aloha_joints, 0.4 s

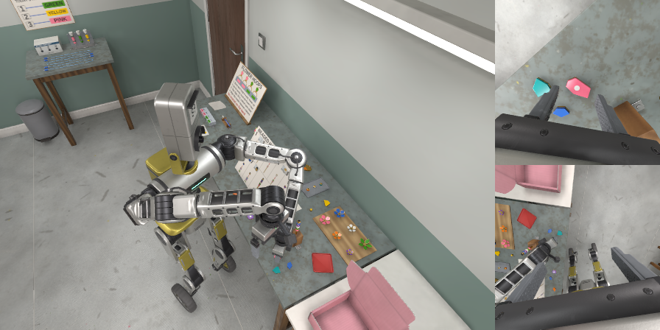R joints 135 0 -123 49 -37 100 -140, 489 -32 466, 0 0 -100, 0 -100 0, 110. L joints 93 31 -125 97 -91 56 -96, 432 150 38, 0 0 -100, -32 95 0, 62. Torso joints 470. Base. Camera 751 -415 1296, -46 50 -73, 73 68 0
[1.627, 0.533, -2.189, 1.686, -1.590, 0.980, -1.670, 0.56, 2.364, -0.003, -2.147, 0.856, -0.639, 1.748, -2.439, 1.00, 0.470, 0.000, 0.000, 0.000]

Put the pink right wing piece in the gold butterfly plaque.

[1.582, 0.514, -2.197, 1.647, -1.614, 0.951, -1.665, 0.50, 2.364, -0.003, -2.147, 0.856, -0.639, 1.748, -2.439, 1.00, 0.470, 0.000, 0.000, 0.000]
